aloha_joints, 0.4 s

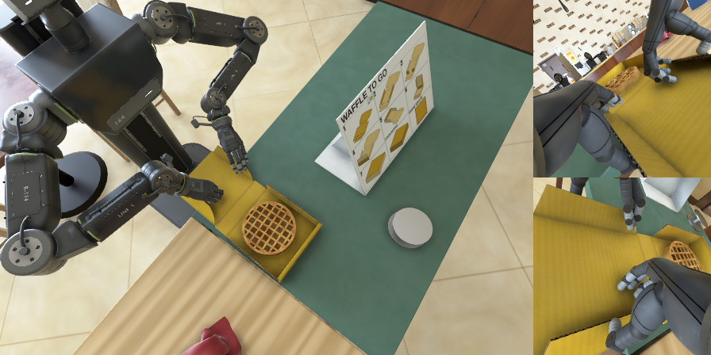R joints 79 46 -98 128 55 -63 48, 397 -71 19, -15 -11 -98, 73 66 -18, 50, tips 10 8 91, 17 65 104, 4 76 100, -10 67 95, -19 55 83. L joints 39 55 -77 140 -3 -56 74, 403 64 27, 31 -29 -91, -84 37 -40, 66, tips 10 -9 91, 17 -86 105, 3 -89 105, -10 -90 102, -24 -88 86. Torso joints 647. Base. Camera 796 -167 826, -31 29 -91, 80 59 -8
[0.685, 0.962, -1.340, 2.437, -0.060, -0.977, 1.295, 0.81, 0.010, -0.009, 0.091, 0.017, -0.086, 0.105, 0.003, -0.089, 0.105, -0.010, -0.090, 0.102, -0.024, -0.088, 0.086, 1.375, 0.794, -1.709, 2.234, 0.958, -1.095, 0.837, 0.62, 0.010, 0.008, 0.091, 0.017, 0.065, 0.104, 0.004, 0.076, 0.100, -0.010, 0.067, 0.095, -0.019, 0.055, 0.083, 0.647, 0.000, 0.000, 0.000]

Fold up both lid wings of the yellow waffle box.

[0.922, 0.961, -1.390, 2.398, 0.437, -1.005, 1.031, 0.82, 0.013, -0.010, 0.091, 0.018, -0.089, 0.104, 0.003, -0.090, 0.106, -0.010, -0.090, 0.102, -0.023, -0.088, 0.085, 1.375, 0.792, -1.709, 2.235, 0.956, -1.098, 0.840, 0.64, 0.013, 0.010, 0.091, 0.016, 0.070, 0.104, 0.004, 0.077, 0.101, -0.010, 0.069, 0.097, -0.020, 0.056, 0.083, 0.647, 0.000, 0.000, 0.000]
